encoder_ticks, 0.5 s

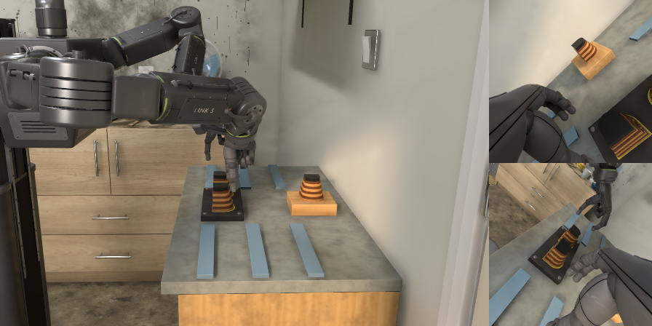R joints 96 62 -102 106 122 -59 -57, 459 -193 131, 1 1 -100, -1 100 1, 60, tips 12 3 105, 20 76 106, 6 76 105, -8 33 55, -18 33 50. L joints 117 30 -129 133 50 -67 114, 436 85 108, 1 0 -100, -100 0 -1, 58, tips 12 -3 105, 21 -74 106, 5 -73 105, -8 -34 53, -18 -32 47. Torso joints 673. Base. Camera 439 -1103 423, 5 96 -27, 100 -4 2
3141,2753,887,3253,3430,1377,1396,60,12,3,105,20,76,106,6,76,105,-8,33,55,-18,33,50,3379,2392,583,3563,2620,1286,3350,58,12,-3,105,21,-74,106,5,-73,105,-8,-34,53,-18,-32,47,673,0,0,2048

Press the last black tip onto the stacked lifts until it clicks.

3143,2753,888,3253,3431,1375,1397,61,13,2,105,20,76,105,6,76,106,-8,34,55,-18,33,50,3392,2677,603,3575,2643,1320,3065,60,12,-3,105,20,-76,106,5,-76,105,-8,-34,55,-17,-32,49,671,0,0,2048
